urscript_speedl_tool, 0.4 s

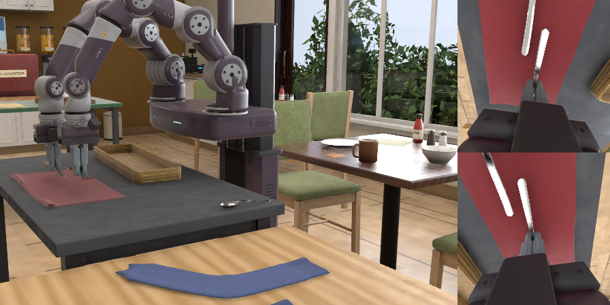R -496 329 1561, 1 100 0, -87 1 -50, 6. L -391 314 1439, 0 100 0, 85 0 53, 7. Base. Camera 372, 0 18 98, 100 0 0

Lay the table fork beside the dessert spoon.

speedl(in_tool([0.000, 0.000, 0.000, 0.00, 0.00, 0.00]), a=5) # right
rq_move(255) # right
speedl(in_tool([0.002, 0.001, 0.030, 0.00, 0.00, 0.00]), a=5) # left
rq_move(255) # left
set_base([0.000, 0.000, 0.000])
